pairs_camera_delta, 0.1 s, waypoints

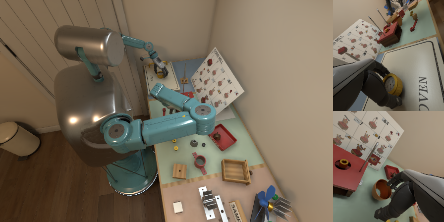R 73 25 914, 4 59 81, 98 15 -15, 72, tips 15 3 124, 21 90 125, 4 90 126. L -48 -292 1243, 3 58 82, -83 -44 34, 65, tips 16 -6 124, 21 -87 126, 4 -87 125. Base. Camera 1666, -4 -59 -81

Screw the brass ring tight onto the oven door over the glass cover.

R: position x=+0 y=+0 z=+0 grip=-1 thumb thumb_x=+0 thumb_y=+1 thumb_z=+0 index index_x=+0 index_y=+0 index_z=+0 middle middle_x=+0 middle_y=+0 middle_z=+0 | L: position x=+0 y=+1 z=-1 rotation rx=-1.1 ry=-16.5 rz=-23.5 grip=+1 thumb thumb_x=+0 thumb_y=+0 thumb_z=+0 index index_x=+1 index_y=-1 index_z=+0 middle middle_x=+0 middle_y=+0 middle_z=+0 | base forward=+0 left=+0 turn_left=+0.0
